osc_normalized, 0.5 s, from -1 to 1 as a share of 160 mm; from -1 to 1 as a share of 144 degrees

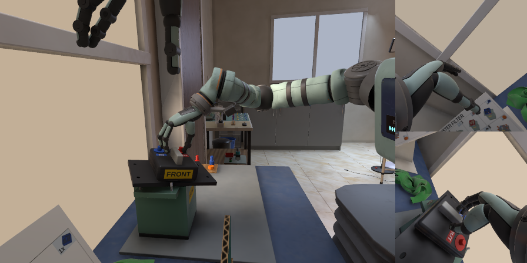R 575 -70 240, 21 0 -98, 85 49 18, 33, tips 13 17 104, 20 62 105, 5 62 105. L 538 240 445, 34 0 -94, -94 0 -34, 81, tips 13 10 103, 18 -89 104, 3 -90 105. Base. Camera 426 501 413, 15 -96 -22, -99 -15 -4

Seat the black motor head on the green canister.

[0.009, -0.004, -0.050, -0.002, 0.001, 0.000, 0.31, -0.001, 0.032, 0.000, 0.000, -0.026, 0.000, 0.000, -0.032, 0.000, 0.000, 0.000, 0.000, 0.000, 0.000, 0.000, -1.00, 0.000, 0.000, 0.000, 0.000, 0.000, 0.000, 0.000, 0.000, 0.000, 0.000, 0.000, 0.000]
